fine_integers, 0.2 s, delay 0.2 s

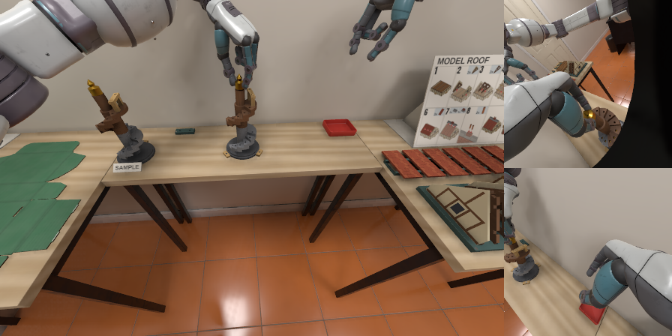R 789 -343 306, -10 27 -96, 94 34 0, 22, tips 21 28 153, 23 88 155, 9 54 93. L 760 -4 245, -2 -3 -100, 56 83 -3, 9, tips 22 -37 153, 24 -77 155, 9 -55 79. Base. Camera 256 -5 433, 68 -4 -73, -6 -100 0
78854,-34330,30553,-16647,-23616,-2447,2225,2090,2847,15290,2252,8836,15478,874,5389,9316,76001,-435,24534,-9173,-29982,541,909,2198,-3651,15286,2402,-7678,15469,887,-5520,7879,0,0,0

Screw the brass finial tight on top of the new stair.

78843,-34349,30555,-16645,-23614,-2454,2228,2103,2909,15292,2228,8786,15442,871,5449,9258,75997,-442,24433,-8870,-29955,421,947,2205,-3528,15289,2402,-7785,15472,887,-5524,7872,0,-1,-1
